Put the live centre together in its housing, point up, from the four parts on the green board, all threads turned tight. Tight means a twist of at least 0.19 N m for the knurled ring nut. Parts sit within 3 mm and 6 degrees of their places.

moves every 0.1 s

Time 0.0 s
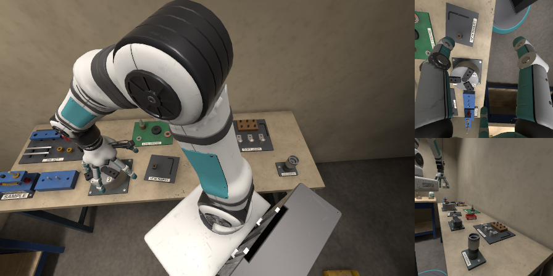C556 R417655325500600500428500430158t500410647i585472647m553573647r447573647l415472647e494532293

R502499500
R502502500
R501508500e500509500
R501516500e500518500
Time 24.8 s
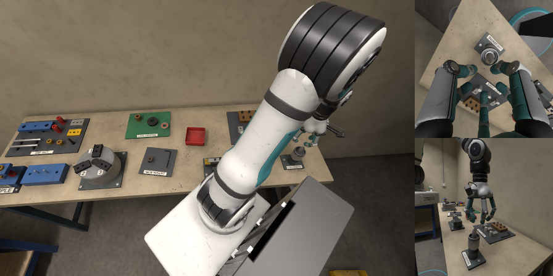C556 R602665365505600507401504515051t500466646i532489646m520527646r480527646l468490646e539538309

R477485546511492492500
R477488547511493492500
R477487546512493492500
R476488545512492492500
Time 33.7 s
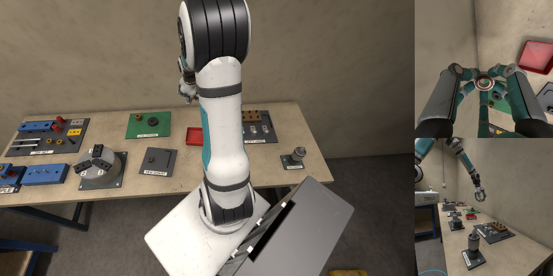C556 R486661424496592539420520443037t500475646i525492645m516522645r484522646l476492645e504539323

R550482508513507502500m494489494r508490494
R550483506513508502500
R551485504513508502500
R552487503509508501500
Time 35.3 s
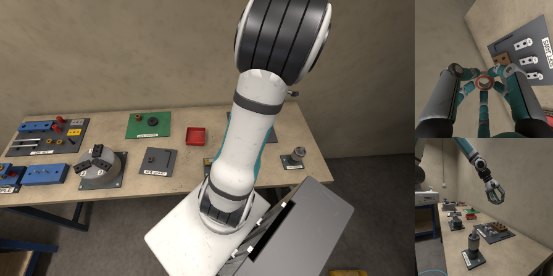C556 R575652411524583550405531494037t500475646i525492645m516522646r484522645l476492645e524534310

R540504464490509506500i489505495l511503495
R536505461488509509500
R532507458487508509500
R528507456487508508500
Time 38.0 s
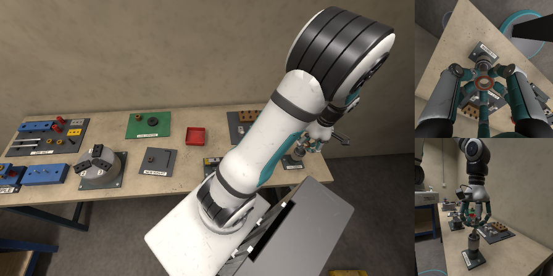C556 R606670355499600500402499520035t500476645i524492645m515522645r484521645l476492645e545540309

R500514500t501534474
R500516501t501533475i458514464
R499515501t501533475i458514463m475461460r528463461l542514463
R499512500t501534474i457514461m475460458r529462459l543514461
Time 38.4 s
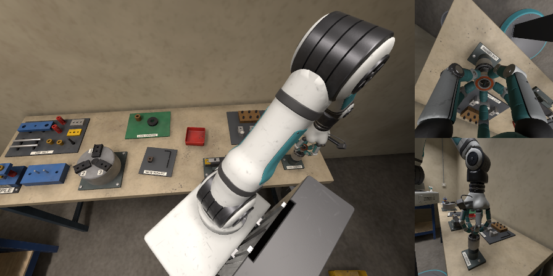C556 R607676356499600500402499520035t500477644i524493644m514523645r484521645l477492645e548542312

R499512499i456514460m474459457r529462458l543515460
R498514499
R498517500t500535473i455514458m473460457r529461457l544515457
R498520500
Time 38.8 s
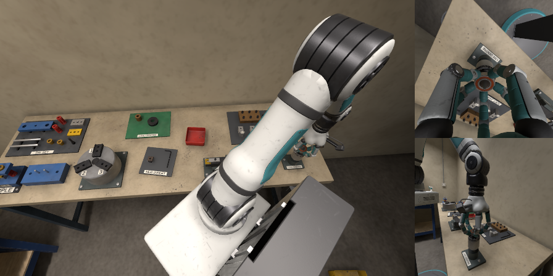C556 R607679356500600501402500520035t500477644i524493644m514523645r484521644l477493644e551543314

R498520499
R498518499
R498515500
hold
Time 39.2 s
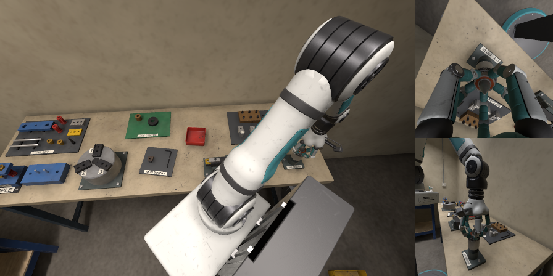C556 R608681356500600501402500520034t500477644i524493644m514523644r484521644l477492644e552545315

hold
R498510500t500520488i473508483m484475483r518476483l527509483
R498507500t500501500i499500500m499499500r500499500l501500500
R498505499t500499500i500500501m500500501r500500501l500501500
R498502499l500501500
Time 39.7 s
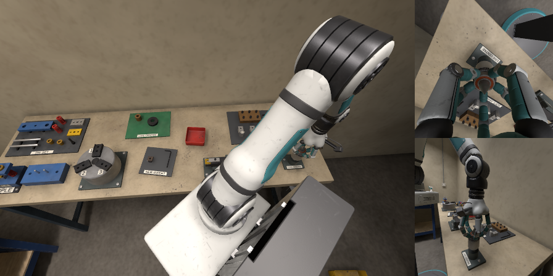C556 R607681356500600500402500520038t500475645i525492645m515523645r483522645l475492645e551544314

R498498499t500500499i500501500m500501500r501500499l501501499
R498493500t500500499i500500499l501500499
R498487500t500498499i502499499m501502499r499502499l499500499
R499484499i502499499l498499499
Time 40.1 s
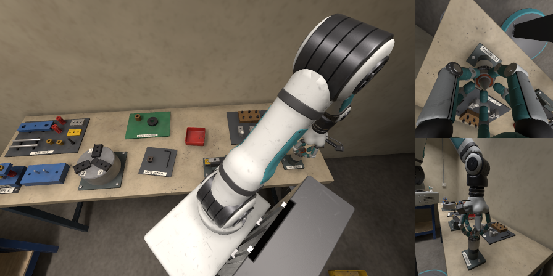C556 R606678355500600500402500520040t500474644i526492644m515525645r483523645l475492644e549543313

R499489499t500496501i503499501m502501501l496499501
Rt500496502i504499502m503501502r499502502l495499502
Rt500496502i504499502r499502502l496499502
Ri501499502m502500501l498499502
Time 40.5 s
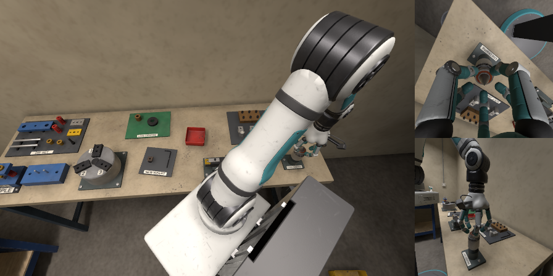C556 R607676355500600500402500520048t500469646i530491646m518527646r481526646l470490646e548542312

Rt500503501i497500501m499497500r502498500l503501501
Rt500507500i493502500m496494500r504495500l507502500
Rt500510500i490503500m494492500r506492500l510503500
Rt500510500m493491500r507491500l510503500
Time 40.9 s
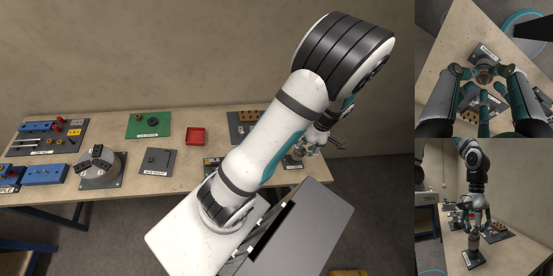C556 R607676355500600500402499520037t500475646i525492647m516522647r484522647l475492647e548542312

Rt500504500m497496500r503496500l505502500
Rt500503501i495502500m497496500r503496500l504501500
Rt500503499i494502498m497496498r503496498l505502498
Rt500501500i498501500m499499500r501499500l502501500
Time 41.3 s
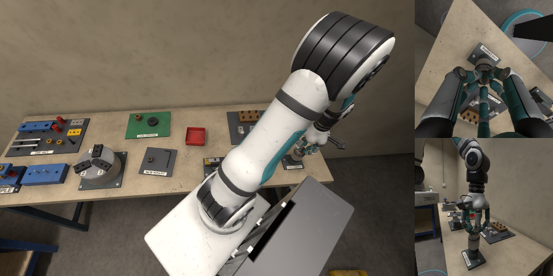C556 R607676355500600500402499520023t500481647i518494647m511516647r489516647l482494647e548542312

Rt500501500m500499500r501499500
hold
R499502500
R499506500
R499510500
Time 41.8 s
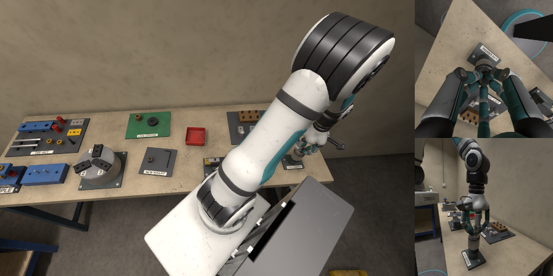C556 R607677355499600500402499520021t500482647i518494647m511515647r489515647l482494647e549543312

R499512499
R498516499i500499500r499500500
R498521499l499499501
R499523500r499501501l498499501
